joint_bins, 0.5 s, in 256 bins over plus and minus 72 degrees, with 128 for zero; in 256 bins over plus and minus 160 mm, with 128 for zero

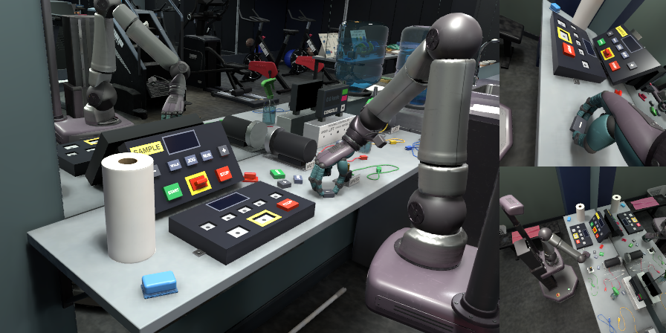R joints 38 8 -8 122 46 59 -117, 356 -139 18, 0 0 -100, 73 68 0, 27, tips 15 25 124, 23 67 125, 6 67 125, -10 40 61, -21 40 55. Torso joints 477. Base. Camera -30 942 514, 48 -80 -36, -85 -53 5

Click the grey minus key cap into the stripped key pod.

119 115 135 124 122 134 147 32 128 128 128 129 127 128 128 128 128 128 129 125 127 128 126 128 128 128 128
